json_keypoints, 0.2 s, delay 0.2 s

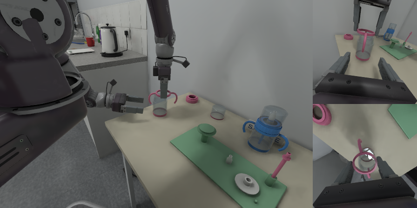R 481 -293 118, 1 0 -100, -97 -26 -1, 69. L 438 -198 57, 33 -93 -18, -94 -34 1, 84. Base. Camera -95 -421 399, 83 23 -51, 27 -96 0
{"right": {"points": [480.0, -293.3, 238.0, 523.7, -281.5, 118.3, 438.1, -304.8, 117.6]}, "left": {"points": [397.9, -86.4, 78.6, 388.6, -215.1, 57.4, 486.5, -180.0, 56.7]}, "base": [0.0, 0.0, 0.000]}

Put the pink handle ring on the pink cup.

{"right": {"points": [475.3, -286.8, 235.1, 514.8, -276.1, 115.4, 437.6, -297.1, 114.8]}, "left": {"points": [397.8, -86.4, 78.6, 388.5, -215.1, 57.3, 486.4, -180.1, 56.7]}, "base": [0.0, -0.1, 0.000]}
